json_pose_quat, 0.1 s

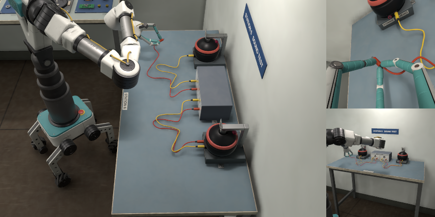R 521 -301 96, 71 -18 -68, -70 -12 -70, 9, tips 0 -17 199, 6 3 197, -8 3 198. Base. Camera -284 -1325 1128, 40 49 -77, 77 -63 0
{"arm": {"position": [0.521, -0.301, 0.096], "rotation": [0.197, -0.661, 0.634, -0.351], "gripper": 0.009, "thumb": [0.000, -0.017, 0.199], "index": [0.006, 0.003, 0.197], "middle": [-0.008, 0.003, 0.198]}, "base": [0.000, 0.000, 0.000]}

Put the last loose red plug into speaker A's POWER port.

{"arm": {"position": [0.545, -0.339, 0.093], "rotation": [0.130, -0.602, 0.681, -0.396], "gripper": 0.000, "index": [-0.005, 0.002, 0.194], "middle": [0.002, 0.002, 0.195]}}
